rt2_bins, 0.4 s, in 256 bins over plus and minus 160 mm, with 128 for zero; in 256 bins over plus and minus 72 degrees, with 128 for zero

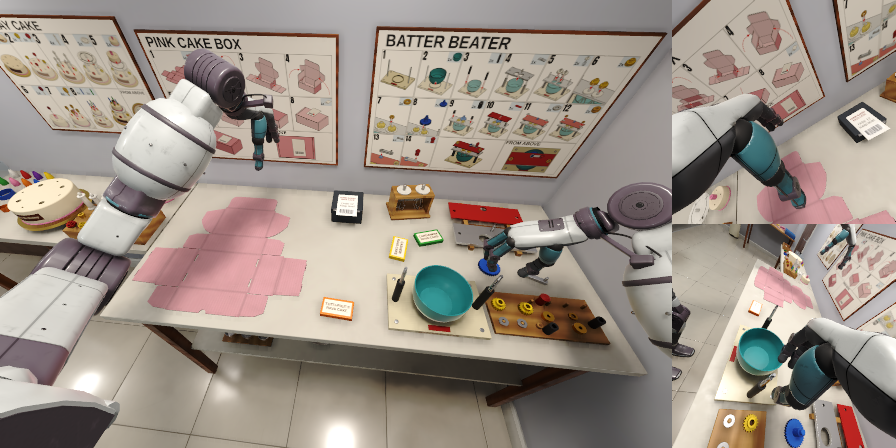R 512 -367 214, -1 1 -100, 29 96 1, 45, tips 21 25 153, 34 91 155, 9 91 154. L 743 287 349, 0 0 -100, -100 0 0, 119, tips 21 13 152, 30 -130 154, 6 -130 154. Base. Camera 106 10 748, 68 8 -73, 12 -99 0

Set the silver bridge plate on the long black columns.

0 167 111 121 128 127 104 85 129 117 128 128 139 128 128 139 128 128 128 128 128 128 128 0 128 128 128 128 128 128 128 128 128 128 128 128
